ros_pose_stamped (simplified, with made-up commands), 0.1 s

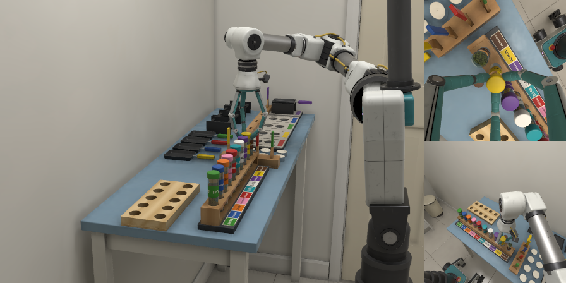R 427 -291 988, 0 1 -100, -41 91 0, 24, tips 0 -17 197, 16 10 198, -17 10 198. Base. Camera 96 1334 1467, 25 -92 -29, -97 -26 0
pose: {position: {x: 0.4272, y: -0.2910, z: 0.9875}, orientation: {x: -0.212, y: 0.977, z: 0.002, w: 0.003}}
gripper: {position: 0.0239}
thumb: {thumb_x: 0.0000, thumb_y: -0.0169, thumb_z: 0.1973}
index: {index_x: 0.0161, index_y: 0.0095, index_z: 0.1976}
middle: {middle_x: -0.0166, middle_y: 0.0100, middle_z: 0.1979}
base: {forward: 0.0000, left: 0.0000, turn_left: 0.000}

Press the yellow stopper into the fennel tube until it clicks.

pose: {position: {x: 0.4274, y: -0.2915, z: 0.9763}, orientation: {x: -0.212, y: 0.977, z: 0.001, w: 0.000}}
gripper: {position: 0.0495}
thumb: {thumb_x: 0.0000, thumb_y: 0.0213, thumb_z: 0.1803}
index: {index_x: -0.0317, index_y: -0.0183, index_z: 0.1699}
middle: {middle_x: 0.0315, middle_y: -0.0178, middle_z: 0.1700}
base: {forward: -0.0001, left: -0.0001, turn_left: 0.000}
